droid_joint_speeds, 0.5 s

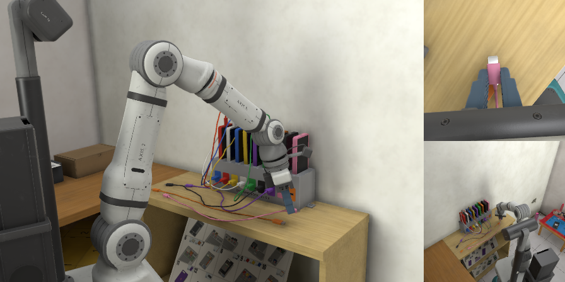R joints -3 11 118 -13 39 42, 538 -4 52, 23 -13 -96, -49 -87 0, 15. Torso joints 316. Camera -184 -921 532, 45 86 -24, 88 -47 -4

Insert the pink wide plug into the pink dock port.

[-0.10, 0.00, -0.02, 0.26, -0.06, -0.82, 1.00, 0.000]
